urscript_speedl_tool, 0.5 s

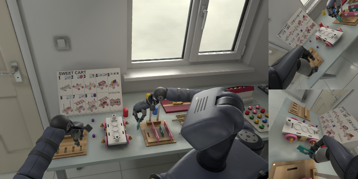R 48 765 897, 0 100 1, -95 -1 30, 0, tips 15 38 124, 24 52 126, 7 53 126, -10 42 56, -22 41 51. L -242 705 666, 0 100 0, -9 0 -100, 11, tips 15 -28 124, 16 -66 125, 6 -43 74, -10 -41 66, -21 -39 60. Base. Camera 868, 1 53 85, 100 -2 0

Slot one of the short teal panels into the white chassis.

speedl(in_tool([0.004, 0.085, -0.031, 0.01, 0.00, 0.69]), a=5) # right
rq_move(255) # right
set_thumb([0.000, 0.000, 0.000]) # right
set_index([0.000, 0.000, 0.000]) # right
set_middle([0.000, 0.000, 0.000]) # right
set_ring([0.001, 0.004, -0.002]) # right
set_little([0.000, 0.000, 0.000]) # right
speedl(in_tool([0.000, 0.000, 0.000, 0.00, 0.00, 0.00]), a=5) # left
rq_move(226) # left
set_thumb([0.000, 0.000, 0.000]) # left
set_index([0.000, 0.000, 0.000]) # left
set_middle([0.000, 0.000, 0.000]) # left
set_ring([0.000, 0.000, 0.000]) # left
set_little([0.000, 0.000, 0.000]) # left
set_base([0.000, 0.000, 0.000])
